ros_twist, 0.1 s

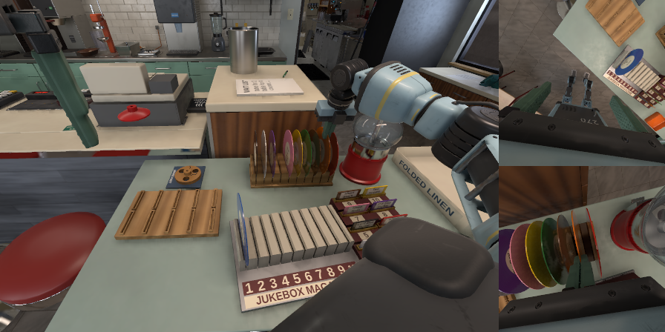R 545 -603 194, 17 -10 -98, -49 -87 0, 1. L 362 48 465, 0 0 -100, 0 -100 0, 110. Base. Head -32 38. Camera 150 -46 554, 67 -42 -62, -53 -85 0

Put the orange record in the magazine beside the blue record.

right_twist: {linear: {x: -0.007, y: 0.006, z: 0.179}, angular: {x: 0.00, y: 0.00, z: 0.00}}
right_gripper: {position: 0.000}
left_twist: {linear: {x: 0.000, y: 0.000, z: 0.000}, angular: {x: 0.00, y: 0.00, z: 0.00}}
left_gripper: {position: 0.110}
cmd_vel: {linear: {x: 0.000, y: 0.000}, angular: {z: 0.00}}
head: {pan: 0.00, tilt: 0.00}
